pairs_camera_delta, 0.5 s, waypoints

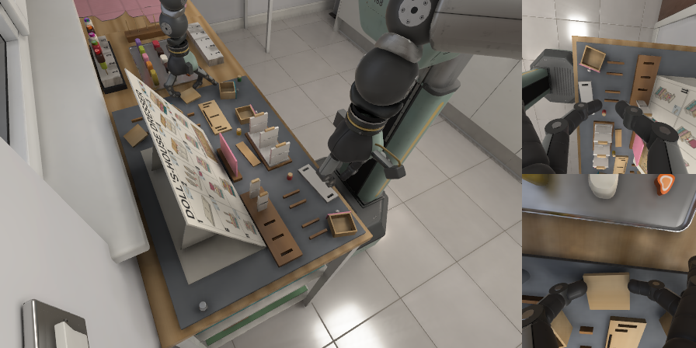R -251 -282 988, -4 58 81, 78 -49 39, 47, tips 0 -36 134, 23 97 134, 0 29 131, -23 97 134. L 153 6 571, -5 58 81, -88 35 -31, 16, tips 0 17 145, 23 -103 129, 0 -16 147, -23 -103 129. Base. Camera 1471, 5 -58 -81

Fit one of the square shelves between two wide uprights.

R: position x=-1 y=-3 z=-10 rotation rx=+0.0 ry=+0.1 rz=+0.0 grip=-15 thumb thumb_x=+0 thumb_y=+7 thumb_z=-4 index index_x=+0 index_y=-13 index_z=+8 middle middle_x=+0 middle_y=-10 middle_z=-4 ring ring_x=+0 ring_y=-8 ring_z=+6 | L: position x=+0 y=+0 z=+0 grip=-1 thumb thumb_x=+0 thumb_y=+0 thumb_z=+0 index index_x=+0 index_y=-1 index_z=+0 middle middle_x=+0 middle_y=+0 middle_z=+0 ring ring_x=+0 ring_y=+1 ring_z=+0 | base forward=+0 left=+0 turn_left=+0.0
